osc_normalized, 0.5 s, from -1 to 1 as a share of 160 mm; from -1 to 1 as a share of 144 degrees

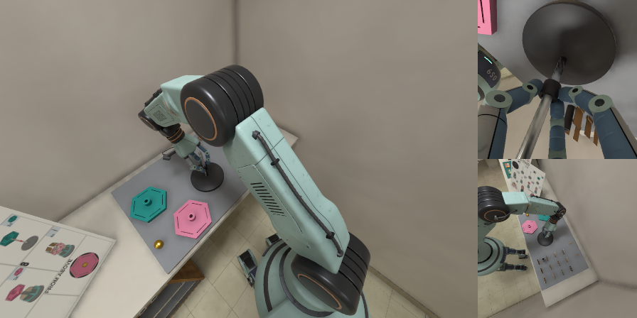R 438 128 953, -34 -36 -87, 78 -63 -5, 17, tips 0 -29 151, 9 5 147, -9 5 147. Base. Camera 39 176 1498, 52 -27 -81, -46 -89 0

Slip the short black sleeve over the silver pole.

[0.006, 0.000, -0.309, 0.000, 0.000, 0.000, 0.98, 0.000, 0.000, 0.000, 0.000, 0.000, 0.000, 0.000, 0.000, 0.000, 0.000, 0.000, 0.000]
